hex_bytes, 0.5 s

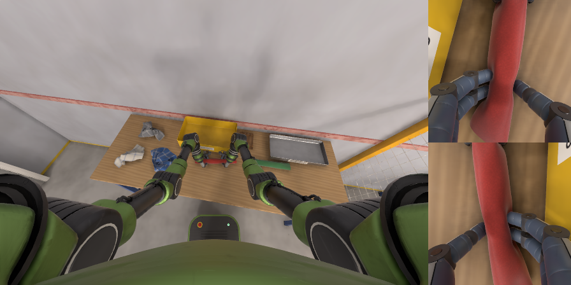R 68 936 428, -34 93 13, 5 -12 99, 22, tips 0 -23 145, 12 17 147, -12 17 147. L -58 936 429, 34 93 13, 4 13 -99, 24, tips 0 24 145, 12 -17 147, -12 -18 147. Base. Head 0 58. Camera 956, 0 85 53, 100 0 0

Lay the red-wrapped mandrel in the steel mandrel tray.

800800800800800800F748008627BC8007B07C78007B27C47FF7FC803800800800F2580075477980089179F8008877A2800800800800800
